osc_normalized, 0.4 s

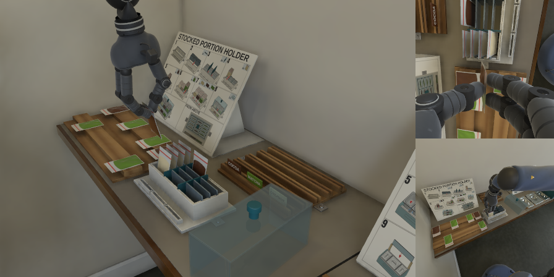R 657 -27 182, 15 4 -99, -99 -5 -15, 0, tips 0 -11 176, 15 11 177, -15 11 177. Base. Camera 343 -853 518, 45 78 -44, 86 -50 -1

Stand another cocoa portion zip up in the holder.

[0.151, -0.569, -0.006, -0.004, 0.150, 0.003, 1.00, 0.000, 0.000, 0.000, 0.000, 0.000, 0.000, 0.000, 0.000, 0.000, 0.000, 0.000, 0.000]
